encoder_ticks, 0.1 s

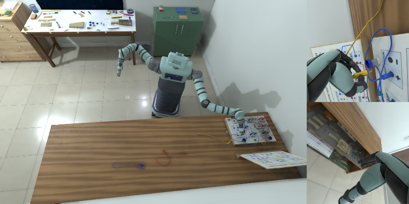R joints -62 56 99 122 132 -89 15, 244 -551 192, -1 -15 -99, 100 -1 -1, 81, tips 13 -10 103, 18 89 104, 3 90 105. L joints 91 35 91 68 128 73 50, 587 726 114, 9 73 -67, -99 12 0, 2, tips 15 -26 91, 16 -44 93, 6 -37 53. Torso joints 118. Base. Camera 1213 -57 1389, -50 -6 -86, -21 98 5
1347,2685,3172,3434,3550,1038,2215,81,13,-10,103,18,89,104,3,90,105,3084,2445,3078,2821,3505,2884,2622,2,15,-26,91,16,-44,93,6,-37,53,118,0,0,2048

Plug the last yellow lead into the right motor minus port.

1347,2684,3172,3434,3550,1038,2215,81,13,-10,103,18,89,104,3,90,105,3085,2444,3077,2823,3503,2885,2622,0,18,-40,84,19,-30,84,6,-38,52,118,0,0,2048
